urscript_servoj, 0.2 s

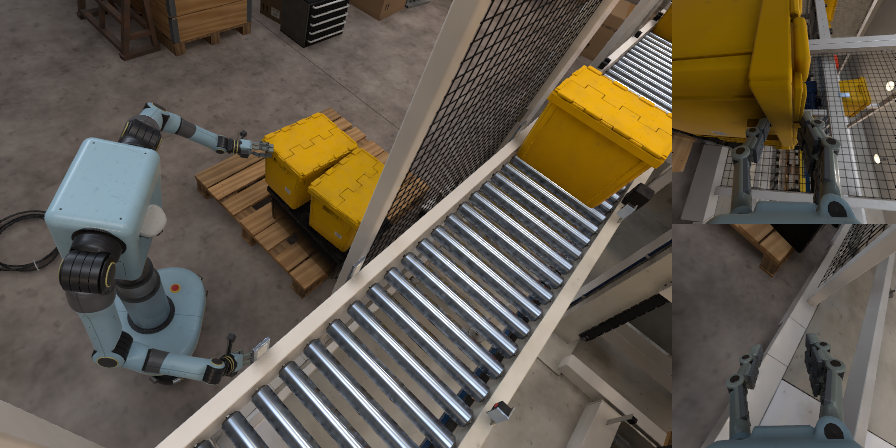R joints 2 14 78 58 -51 70, 454 -227 480, 46 52 -72, 88 -20 42, 55. L joints -22 59 75 -134 -32 103, 453 649 713, 99 7 -10, 10 -7 99, 38. Torso joints 299. Camera 489 -727 2077, 16 58 -80, 98 -1 19
servoj([0.0389, 0.2408, 1.3554, 1.0156, -0.8980, 1.2156]) # right
rq_move(121) # right
servoj([-0.3858, 1.0314, 1.3072, -2.3473, -0.5645, 1.8016]) # left
rq_move(161) # left
set_torso([0.299])

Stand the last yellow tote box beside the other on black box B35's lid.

servoj([0.0392, 0.2412, 1.3535, 1.0182, -0.8976, 1.2133]) # right
servoj([-0.3616, 0.9904, 1.3799, -2.2046, -0.4974, 1.6050]) # left
rq_move(255) # left
